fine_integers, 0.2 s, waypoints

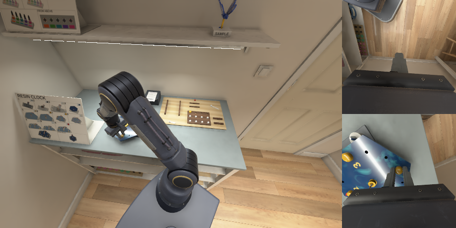R 498 -182 49, 1 1 -100, -13 99 0, 19. L 171 381 251, 1 0 -100, -48 88 -1, 0. Base. Head -54 49. Camera 17 -62 686, 39 -53 -75, -81 -59 0
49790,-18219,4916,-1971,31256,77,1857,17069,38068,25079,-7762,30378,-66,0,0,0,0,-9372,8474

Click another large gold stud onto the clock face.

49767,-18325,5293,-1963,31301,58,0,17175,38027,25126,-7760,30373,-34,0,2,-4,-3,-9348,8474
